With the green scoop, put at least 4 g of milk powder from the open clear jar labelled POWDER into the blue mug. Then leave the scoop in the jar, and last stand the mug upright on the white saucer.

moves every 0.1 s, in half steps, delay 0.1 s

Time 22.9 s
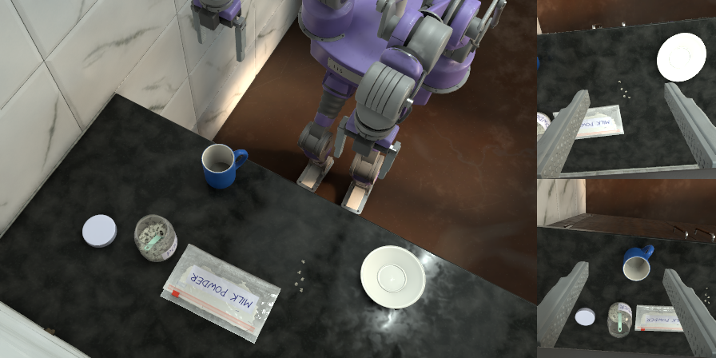C565 R482748438500600500587500451080e536718517 L548752374500600500587500451080e597733448

hold
R500502500 L500502500e505488508
Re505486508 Le515468521
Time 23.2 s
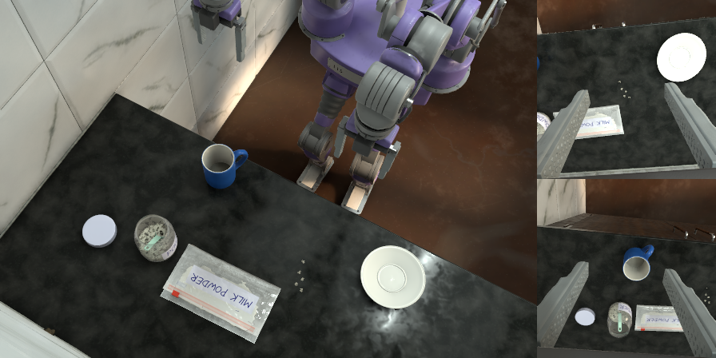C565 R482748438500600500587500451080e536718517 L548752374500600500587500451080e597733448

R501502502e510472513 L500502500e523442533
Re512460516 Le526428538
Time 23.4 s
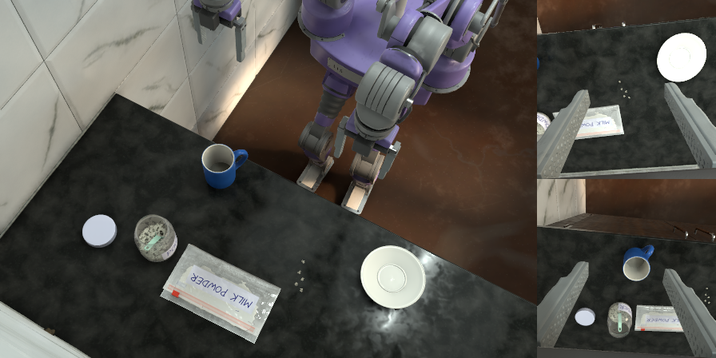C565 R482748439500600500587500451080e537718517 L549752374500600500587500451080e598731449

R499504498e511460514 Le523432533
Re510462513 L500502500e519440526
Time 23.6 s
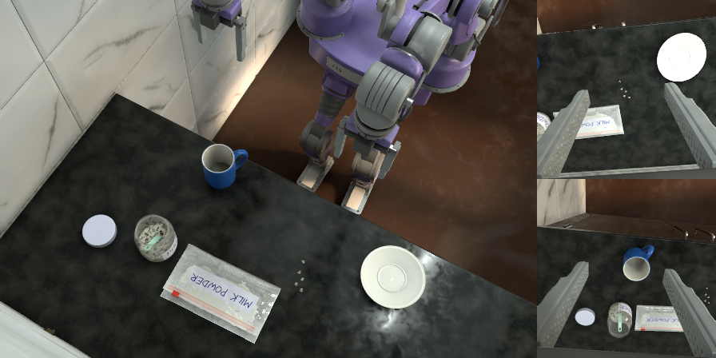C565 R482748439500600500587500451080e539711520 L548752374500600500587500451080e602720455

R500500500e508468509 Le513452518
Re504476507 L500500500e507466512
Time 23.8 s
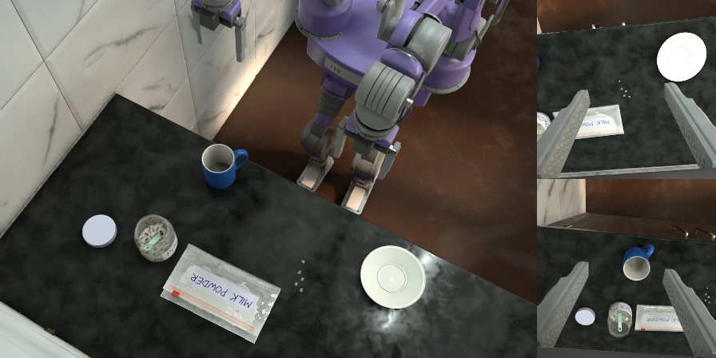C565 R482748438500600500587500451080e539709520 L548752374500600500587500451080e603717456

R500500500 L500498500e503482505
hold
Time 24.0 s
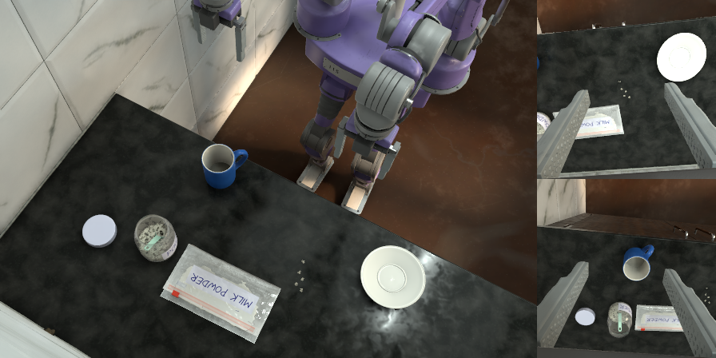C565 R482748438500600500587500451080e540706521 L548752374500600500587500451080e604712458

hold
hold
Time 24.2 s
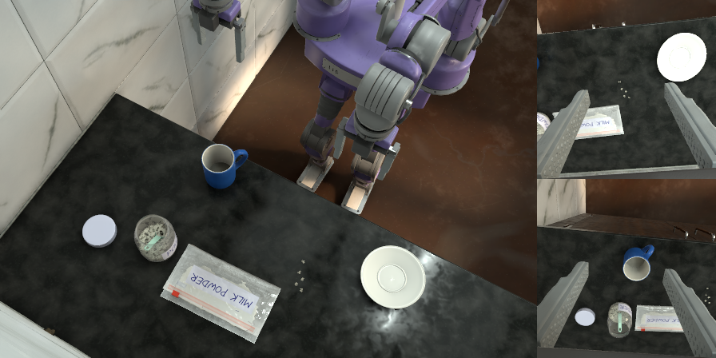C565 R482748438500600500587500451080e540706521 L548752374500600500587500451080e604712458

hold
hold
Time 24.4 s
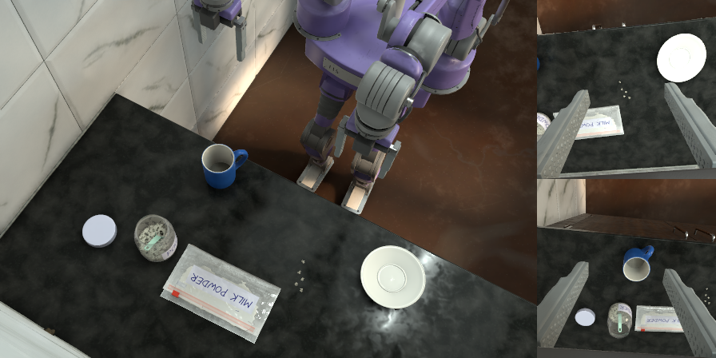C565 R482748439500600500587500451080e540706521 L549752374500600500587500451080e604712458

R490512480498500501460
R478526462495498503460 L500500500
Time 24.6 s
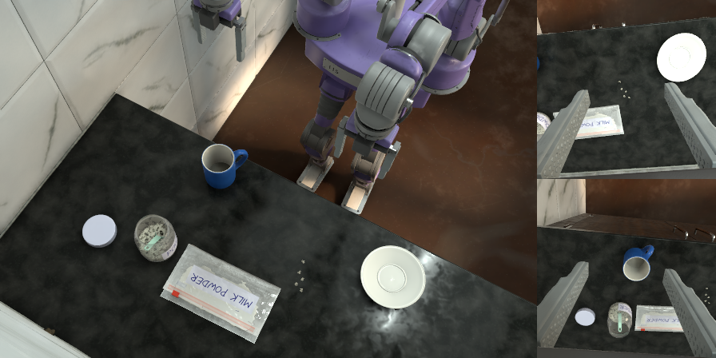C565 R481749437500600499587500451080e539706520 L548752374500600500587500451080e604712458

R464544435490496504460
R453560414489496505460
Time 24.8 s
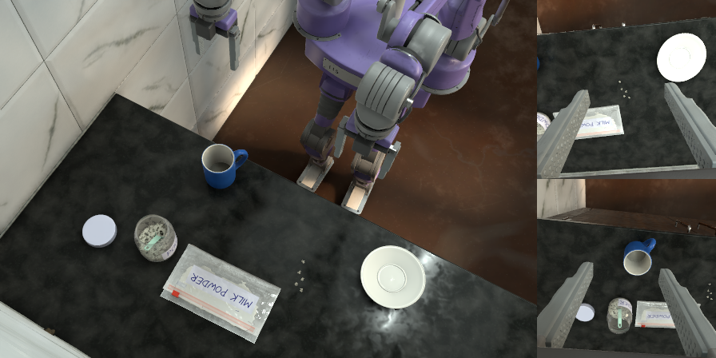C565 R477754430498600496588500452056e537707517 L549752374500600500587500451080e604712458

R447566404490496506465
R447566404488496507500
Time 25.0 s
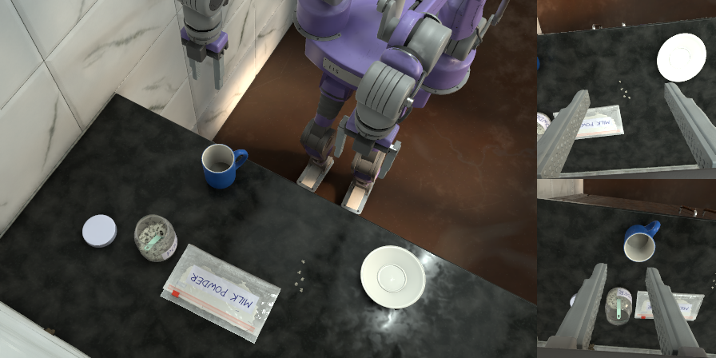C565 R472761420496600492588500453027e532709510 L548752374500600500587500451080e604712458

R447566404487496506500
R448566405487496506500
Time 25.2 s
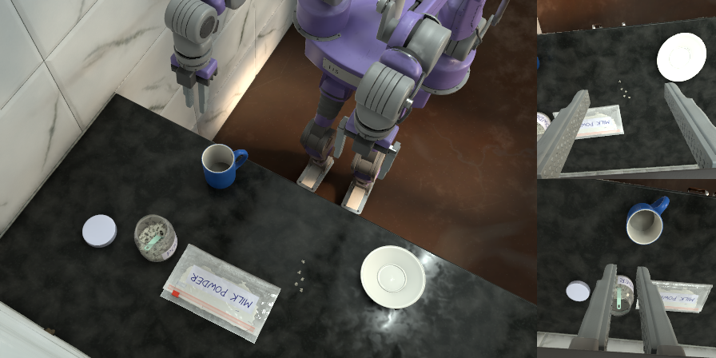C565 R466769409494599488589500455021e527711503 L548752374500600500587500451080e604712458

R447566404487496506500
R447566404487496506500
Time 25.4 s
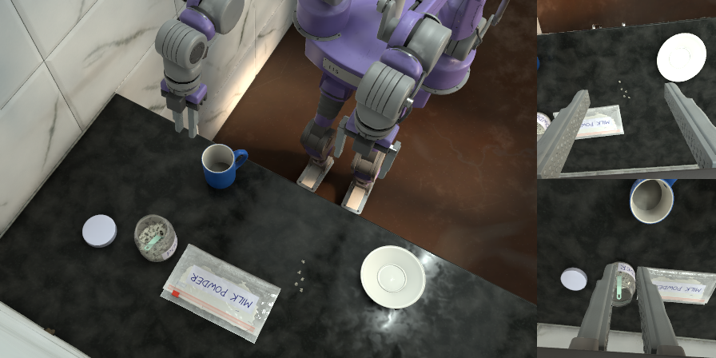C565 R460776398492598483590499456021e523716495 L548752374500600500587500451080e604712458

R449568407487496506500
R451568410488496507500
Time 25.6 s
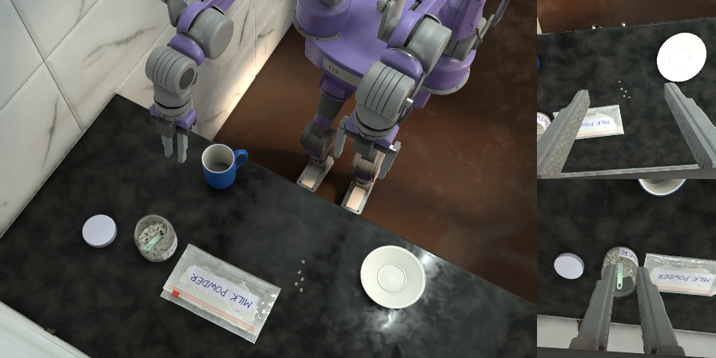C565 R455782390491598480590499457021e520718492 L548752374500600500587500451080e604712458

R454568415488498507500
R459570424487498506500
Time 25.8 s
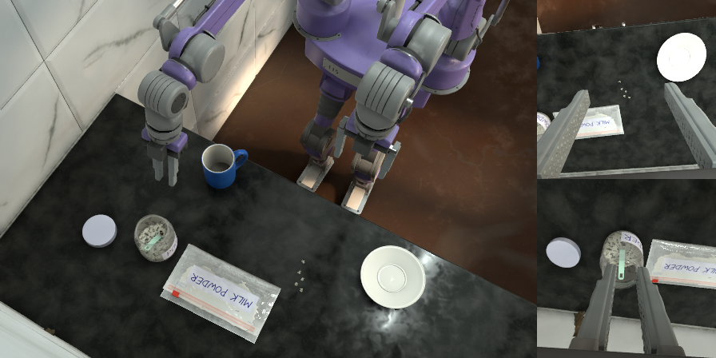C565 R449792378488596474591500458021e513727481 L548752374500600500587500451080e604712458

R464568435489496505500
R468562445492498505500
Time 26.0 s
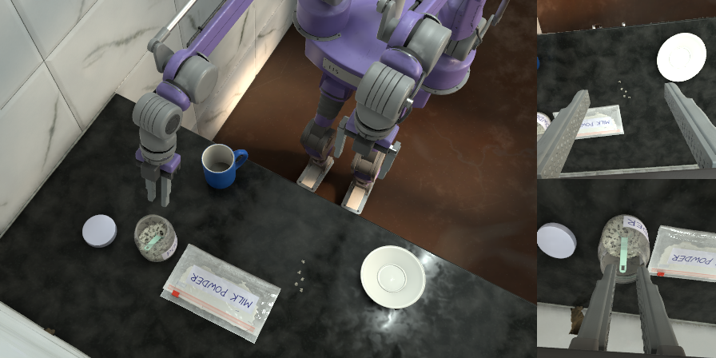C565 R445800371487595470592500460021e510733476 L548752374500600500587500451080e604712458

R477546460493498504500
R490528476
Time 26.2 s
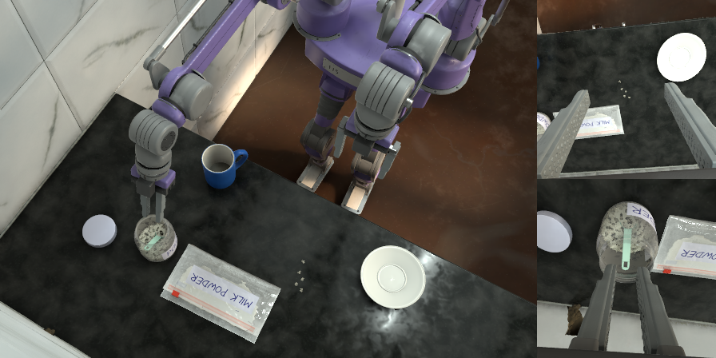C565 R442805366486594468592500460021e508738473 L548752374500600500587500451080e604712458

R495512489
hold
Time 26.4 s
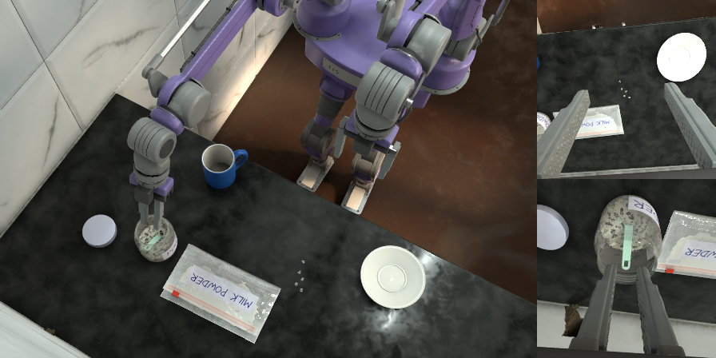C565 R442807365486594468592500461021e507740472 L548752374500600500587500451080e604712458

hold
hold
R500510500498498501500
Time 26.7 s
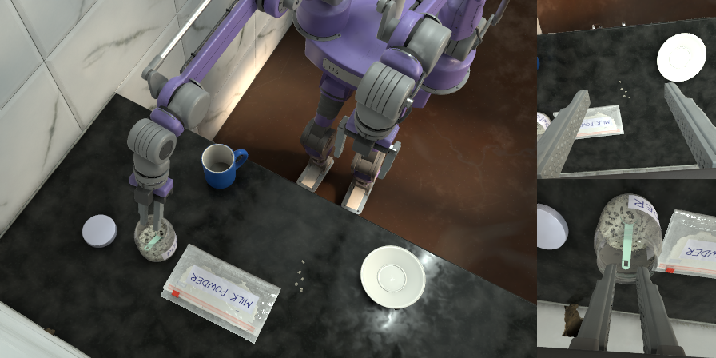C565 R441807365486593467592500461021e507740472 L548752374500600500587500451080e604712458

R498524497
R495536492497498499500
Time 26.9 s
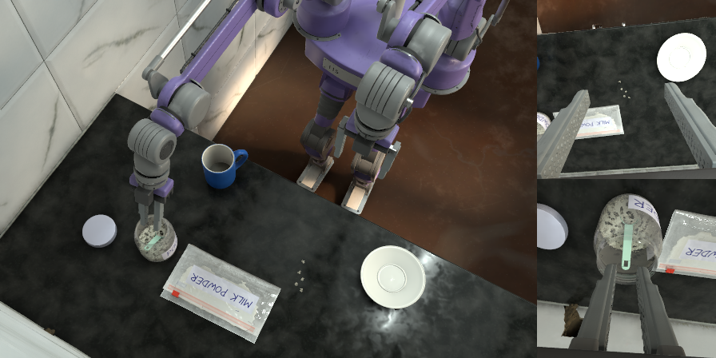C565 R441808365486593467592500461021e507740472 L548752374500600500587500451080e604712458

R494546487
R492550484500498500500
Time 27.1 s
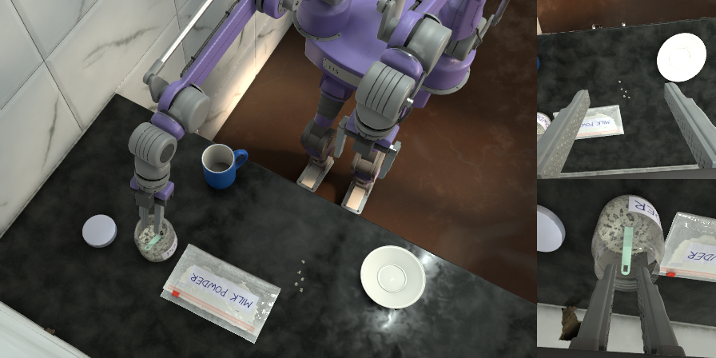C565 R441813363486593466592500462021e506742471 L548752374500600500587500451080e604712458

R494548483
R495542484
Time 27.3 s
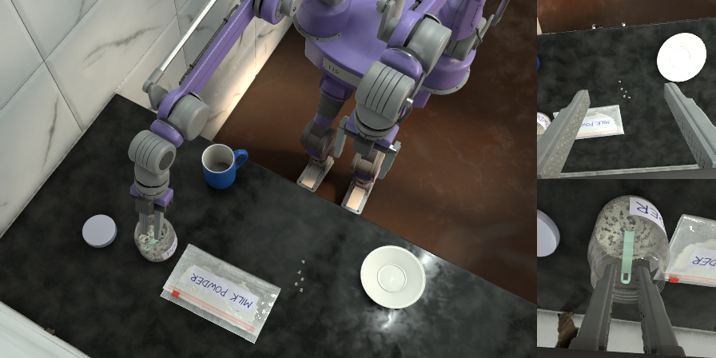C565 R440818362486593466593500463021e505746468 L548752374500600500587500451080e604712458

R494536487
R497522492
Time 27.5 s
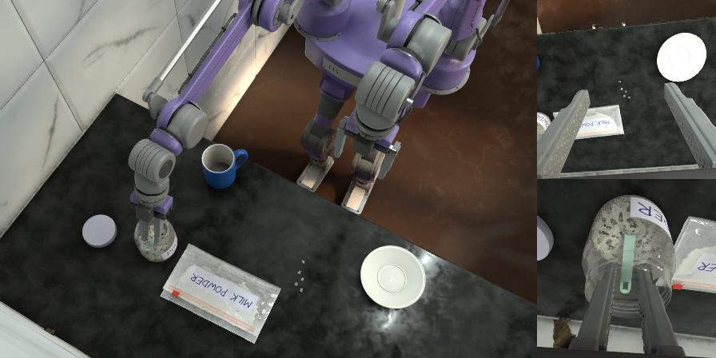C565 R439823360486593466593500463021e504749467 L548752374500600500587500451080e604712458

R498510497
hold
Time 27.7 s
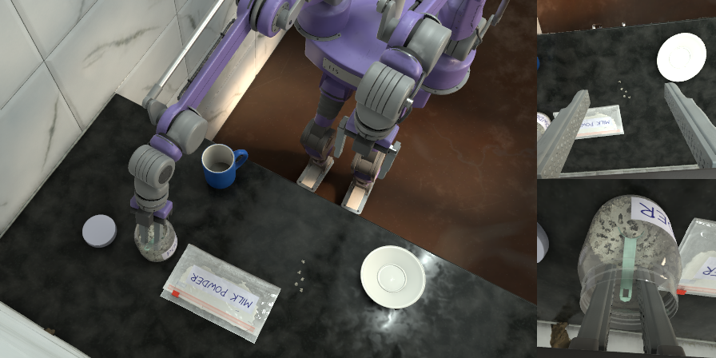C565 R439825359486593466593500463021e504750466 L548752374500600500587500451080e604712458

R500500500
R500500500500500500479
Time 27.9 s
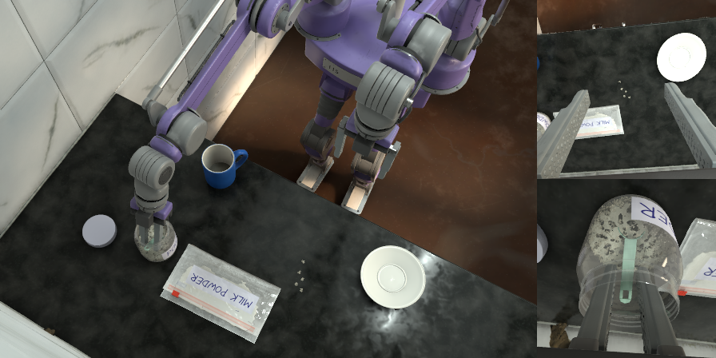C565 R439825359486593466593500463021e504750466 L548752374500600500587500451080e604712458

hold
R500500500
hold
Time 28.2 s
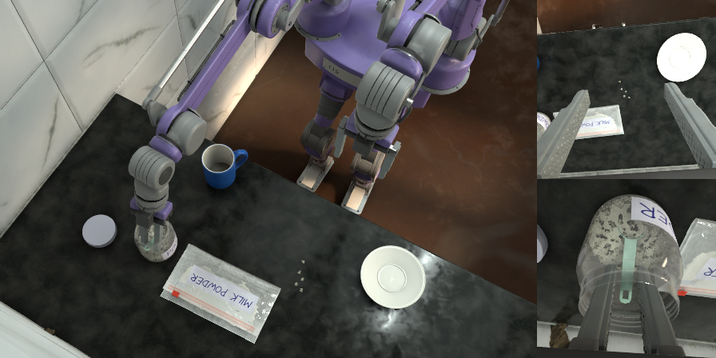C565 R439825359486593466593500463017e504750466 L548752374500600500587500451080e604712458

hold
hold
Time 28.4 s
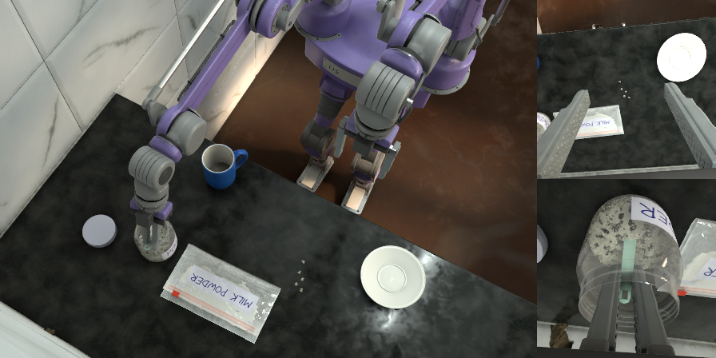C565 R439825359486593466593500463011e504750466 L548752374500600500587500451080e604712458

hold
hold
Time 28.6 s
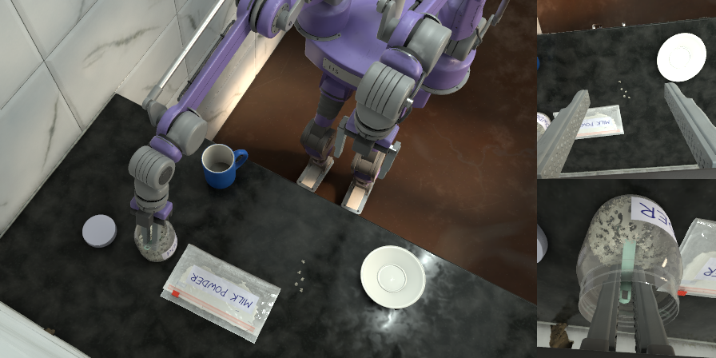C565 R439825359486593466593500463011e504750466 L548752374500600500587500451080e604712458

R501498502
R504494502498500501500
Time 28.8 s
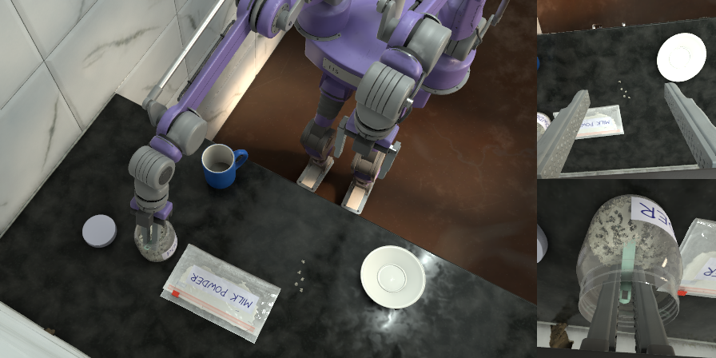C565 R439825359486593466593500463011e504750466 L548752374500600500587500451080e604712458

R506492506495500503500
R506488510492500503500
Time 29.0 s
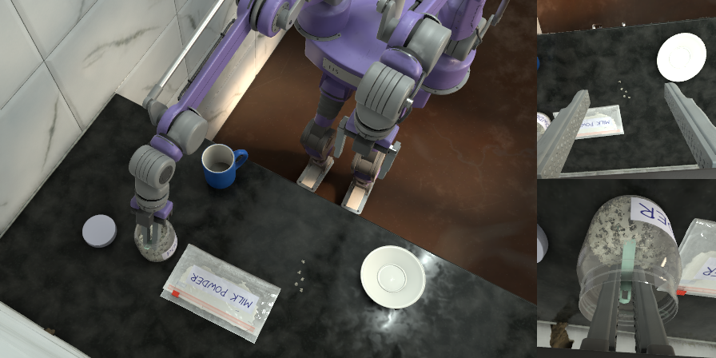C565 R439824359486592465593500463011e505747468 L548752374500600500587500451080e604712458

R504478510492500503500
R501470506492500503500
